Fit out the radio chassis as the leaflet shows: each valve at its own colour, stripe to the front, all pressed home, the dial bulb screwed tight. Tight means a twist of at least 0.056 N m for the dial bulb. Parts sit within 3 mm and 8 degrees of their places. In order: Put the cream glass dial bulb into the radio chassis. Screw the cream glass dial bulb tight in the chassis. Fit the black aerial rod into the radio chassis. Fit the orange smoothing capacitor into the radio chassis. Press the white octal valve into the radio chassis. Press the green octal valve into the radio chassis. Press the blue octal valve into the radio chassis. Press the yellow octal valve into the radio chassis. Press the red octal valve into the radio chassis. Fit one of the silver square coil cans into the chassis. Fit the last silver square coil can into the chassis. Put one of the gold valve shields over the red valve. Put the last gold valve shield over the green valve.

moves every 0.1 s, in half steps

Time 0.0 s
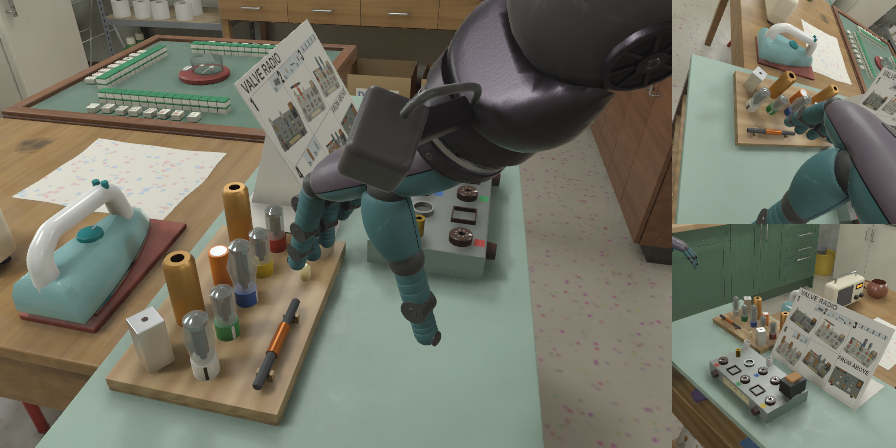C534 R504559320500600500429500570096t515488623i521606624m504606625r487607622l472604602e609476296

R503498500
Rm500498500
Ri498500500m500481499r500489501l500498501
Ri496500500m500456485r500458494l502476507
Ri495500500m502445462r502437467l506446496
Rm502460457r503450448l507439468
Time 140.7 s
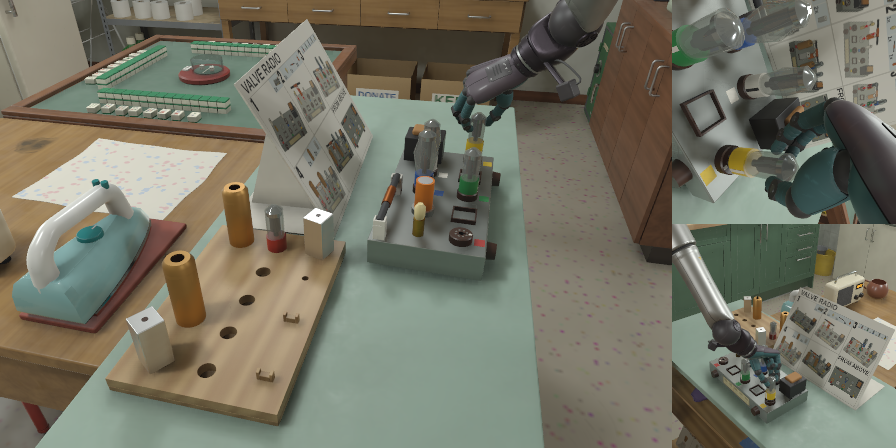C534 R567596478505588548400508496021t515529624i524565625m506565625r490542556l478542551e590478403

hold
R504504498
R504508498
R503512497500502500500
R501516497t504527490i497485496r500501499
R501518497500504500500
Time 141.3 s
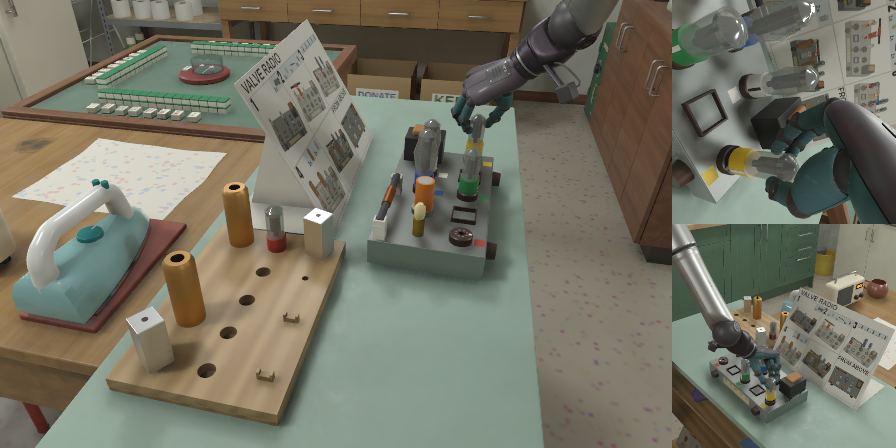C534 R567597478505587548400508497021t514529624i524565625m506565625r490542556l478542551e590479403

R504520498
R504522498500504500500
R504524500
R506526499t508528490i498486495
R506524499499502498500t506528490i499487496
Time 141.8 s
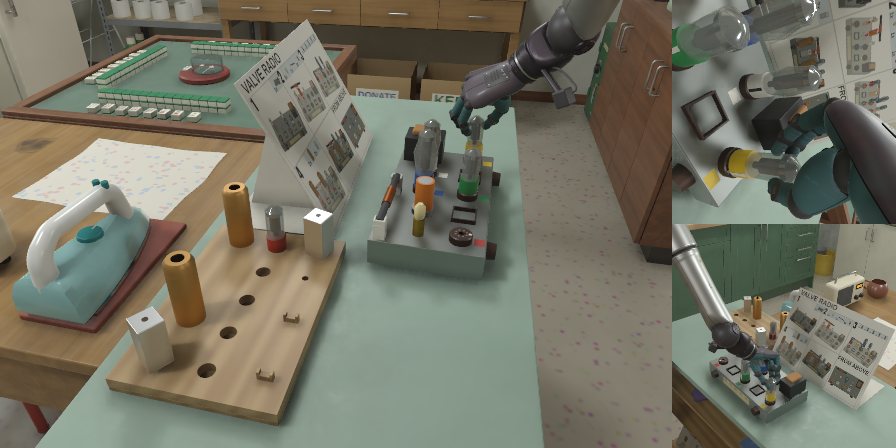C534 R566598478505587549400507498020t512529624i523564625m506565625r490543555l478542551e589480404

hold
hold
hold
R504508498
R504500500
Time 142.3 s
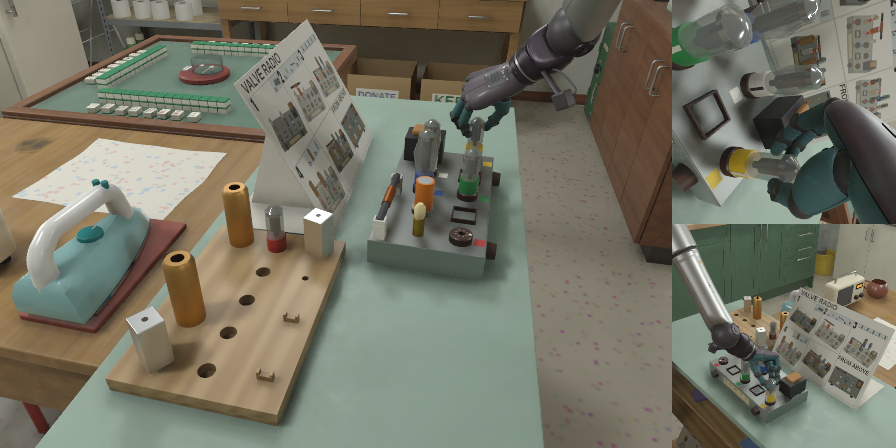C534 R566598478506587549400507499020t512529624i524564625m506565625r490543555l478542551e589480404

R504494500
R504492500
hold
hold
R504494498
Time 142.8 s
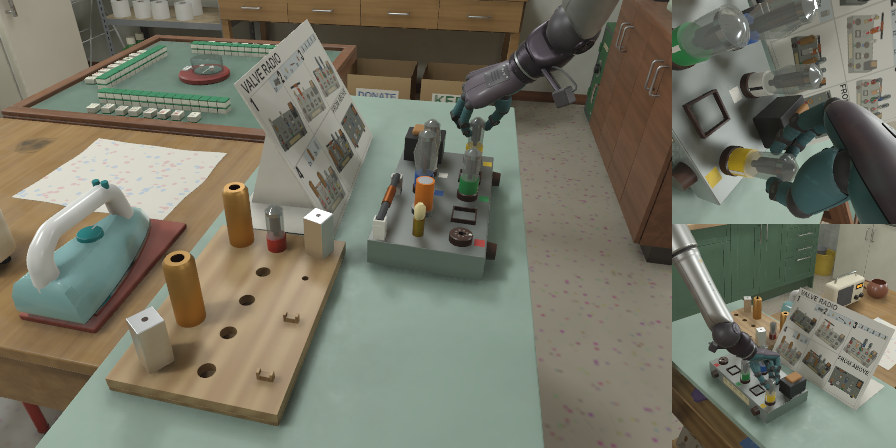C534 R567598478506587548400508499021t514529624i524565625m507565625r490543555l478542551e590479403

hold
Rt503527489i497486495
hold
hold
R502498499
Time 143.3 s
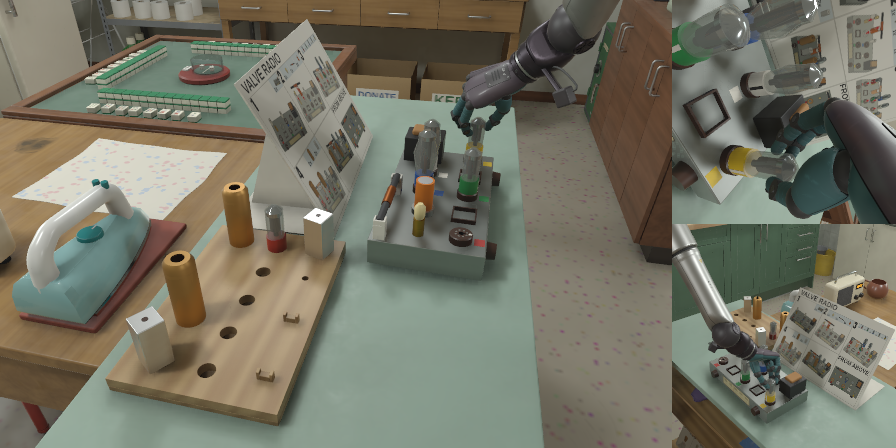C534 R567598478506587548400508499021t514529624i524565625m507565625r490543555l478542551e590479403

Rt501514496i499493498m500493497
Rt500500501i500499500m500499500
R501498497t500498500i500502500m500502500
Rt500497500i500504500m500504500
Rt500492499i500509500m500509500r500499502l500499501
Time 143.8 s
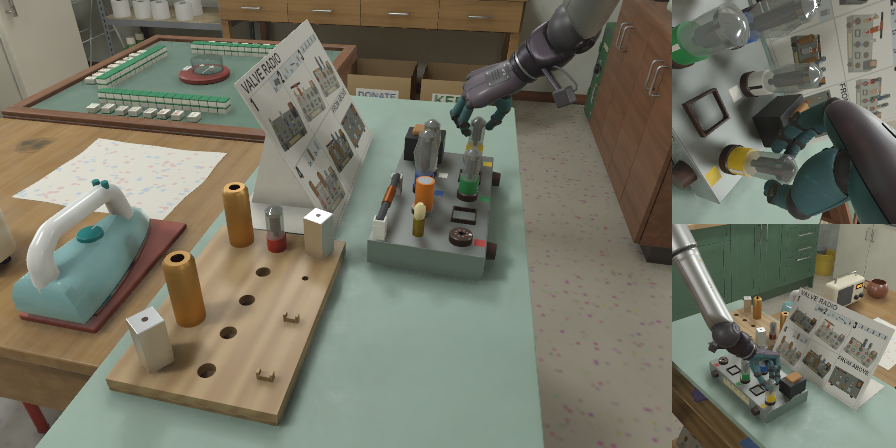C534 R567598478506587548400508499026t514526624i524567625m507567625r490543555l478542551e590479403

Rt500492500r500498506l501498505
Rt501495500i500504500m500504500r500499504l500499504
Rr500497504l501498504
Rr500499505l500499504
Rt500501500l501499504
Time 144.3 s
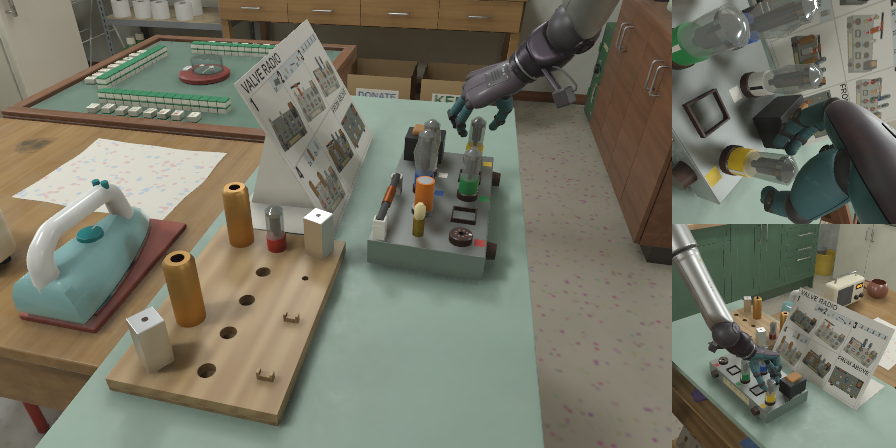C534 R567598478506587548400508499040t515519624i524574625m507574625r490540563l478539557e589479403

Rr500501503
Rr500500502
Rr500500501l500500501
hold
R502496499
R502478499
R502458499500498500500
